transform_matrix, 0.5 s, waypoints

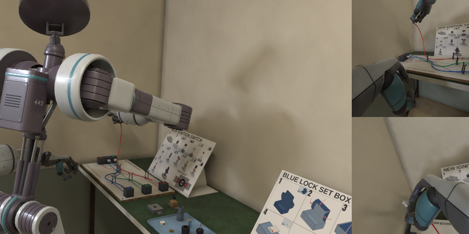R 774 162 1071, 49 58 -65, 79 -61 5, 1, tips 25 42 134, 28 70 136, 9 56 78. L 467 249 811, 27 -50 -82, -96 -10 -26, 10, tips 24 -37 134, 26 -79 136, 9 -54 93. Base. Camera -975 -980 1481, 90 41 -17, 42 -91 6
right matrix: 0.371 0.789 0.490 0.774 0.539 -0.612 0.578 0.162 0.756 0.049 -0.652 1.071; gripper: 0.001; thumb: 0.025 0.042 0.134; index: 0.028 0.070 0.136; middle: 0.009 0.056 0.078
left matrix: -0.048 -0.961 0.272 0.467 -0.860 -0.099 -0.501 0.249 0.508 -0.257 -0.822 0.811; gripper: 0.010; thumb: 0.024 -0.037 0.134; index: 0.026 -0.079 0.136; middle: 0.009 -0.054 0.093
base: 0.000 0.000 0.000

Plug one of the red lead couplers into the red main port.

right matrix: 0.337 0.810 0.480 0.815 0.579 -0.581 0.573 0.159 0.743 0.085 -0.664 1.020; gripper: 0.000; thumb: 0.028 0.057 0.126; index: 0.029 0.058 0.130
left matrix: -0.048 -0.961 0.272 0.467 -0.860 -0.099 -0.501 0.248 0.508 -0.257 -0.822 0.810; thumb: 0.023 -0.037 0.133; index: 0.026 -0.079 0.135
